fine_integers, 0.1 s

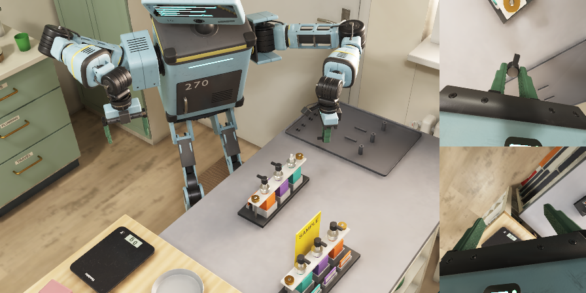R 402 -362 324, 0 0 -100, 0 100 0, 110. L 478 323 173, 0 0 -100, -97 25 0, 22. Base. Camera 1808 -424 1362, -75 20 -63, 30 95 -6
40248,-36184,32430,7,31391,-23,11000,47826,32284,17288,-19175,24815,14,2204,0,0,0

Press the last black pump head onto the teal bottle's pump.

40255,-36196,32409,8,31392,-9,11000,48812,27193,18760,-15759,27097,-8,15,-1,0,2
